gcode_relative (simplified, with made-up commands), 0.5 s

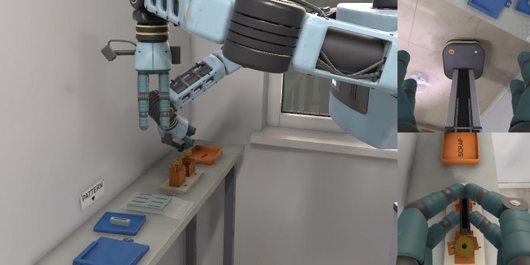R 408 -510 133, -31 -70 -64, -91 41 0, 0, tips 19 -6 131, 19 7 131, -19 14 131, -19 -11 131. L 485 1 359, 0 0 -100, 0 -100 0, 112, tips 19 66 131, 19 -66 131, -19 -66 131, -19 66 131. Base. Camera 478 938 618, -8 -95 -30, -100 8 1

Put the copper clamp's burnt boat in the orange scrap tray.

T1 G91 G1 X-25.5 Y-66.6 Z-0.4 A0.2 B0.1 C14.3 S0.5
T2 G91 G1 X0.3 Y0.2 Z-0.1
